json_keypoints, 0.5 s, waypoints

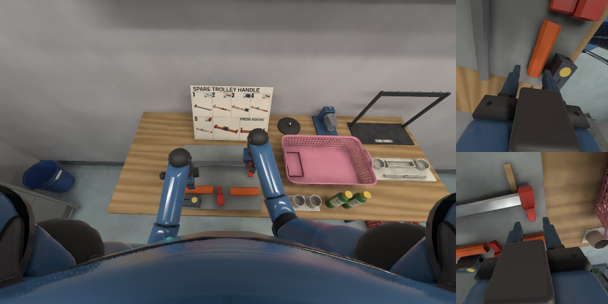R 470 -113 99, 0 -3 -100, -1 -100 3, 44. L 384 170 95, 1 0 -100, -99 -12 0, 48. Base. Head 1 59. Camera 97 1 847, 51 1 -86, 1 -100 0
{"right": {"points": [470.5, -108.8, 218.7, 470.7, -80.5, 97.8, 470.2, -144.5, 99.7]}, "left": {"points": [383.6, 170.5, 215.4, 350.7, 166.0, 95.2, 417.7, 174.3, 95.5]}, "base": [0.0, 0.0, 0.000], "head": [0.012, 1.034]}

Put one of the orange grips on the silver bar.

{"right": {"points": [470.8, -108.8, 218.6, 471.1, -80.6, 97.7, 470.5, -144.6, 99.7]}, "left": {"points": [371.8, 175.3, 210.9, 337.8, 175.4, 91.0, 405.4, 176.2, 90.9]}, "base": [-0.1, 0.0, 0.000], "head": [0.009, 1.034]}
